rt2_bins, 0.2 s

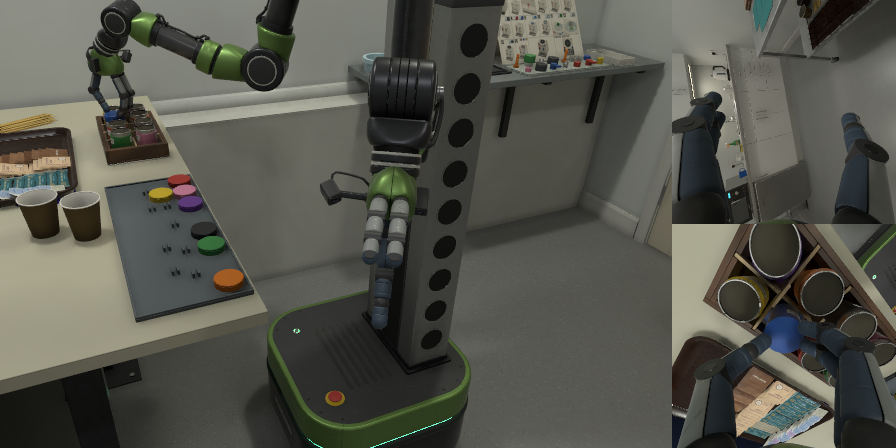R 515 -471 839, -1 0 -100, -73 69 1, 29, tips 0 -22 144, 12 24 146, -12 24 147. L 323 599 953, 48 75 -45, -25 -38 -89, 126, tips 0 75 145, 12 -74 147, -12 -74 147. Base. Camera 573 1020 1306, -36 -79 -50, -91 41 3

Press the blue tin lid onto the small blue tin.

0 128 128 128 128 128 128 226 128 112 134 128 142 132 128 142 132 128 128 128 128 128 128 0 128 128 128 128 128 128 128 128 128 128 128 128
